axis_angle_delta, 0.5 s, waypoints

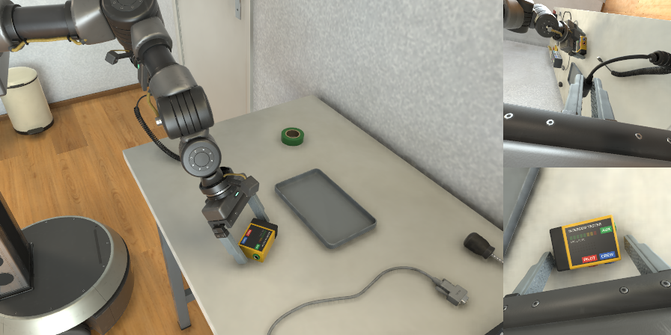R 539 -687 866, 34 -37 -87, -74 -68 0, 102. L 473 -306 1007, 9 -92 -37, -10 37 -93, 13. Camera 325 -1175 1481, 31 71 -63, 92 -40 0

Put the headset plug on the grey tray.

right position: 0.0 0.1 3.9; rotation: 0.92 -0.38 -0.02 0.3
left position: 0.0 0.0 0.0; gripper: 0.0
